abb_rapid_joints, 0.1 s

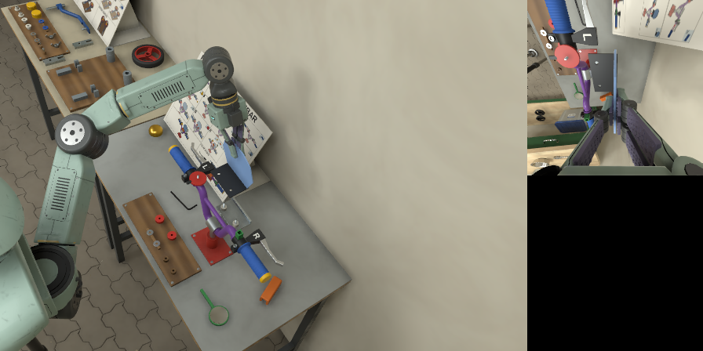R joints -58 119 74 67 50 102 -113, 760 90 331, 9 -34 -94, 100 1 9, 2. Torso joints 599. Base. Camera 256 -554 1263, 44 45 -78, 82 -56 14
MoveAbsJ [-57.6,119.2,74.4,66.6,49.5,102.0,-113.0], vmax, fine, tool0;
g_MoveTo 2.2;
Set_torso [598.8];
Set_base [0.0,0.0,0.0];

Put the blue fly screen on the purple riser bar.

MoveAbsJ [-55.3,116.9,76.9,71.4,49.1,99.0,-117.8], vmax, fine, tool0;
g_MoveTo 0.0;
Set_base [0.0,0.1,0.0];
